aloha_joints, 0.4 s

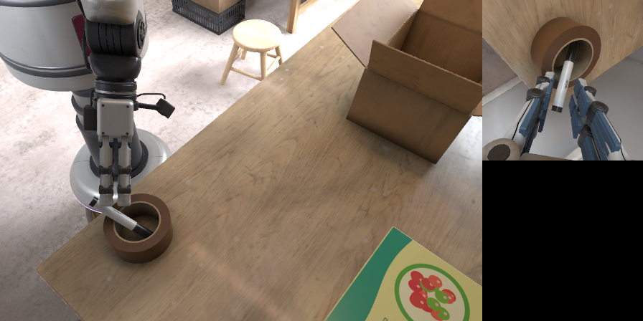R joints 18 60 126 35 -42 76, 423 -230 94, 32 -50 -80, 70 -44 56, 30. Torso joints 198. Camera 794 -383 643, -36 49 -79, 78 63 4
[0.314, 1.043, 2.208, 0.604, -0.730, 1.321, 0.25, 0.198]

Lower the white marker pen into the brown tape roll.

[0.274, 0.834, 2.365, 0.652, -0.646, 1.295, 0.61, 0.198]
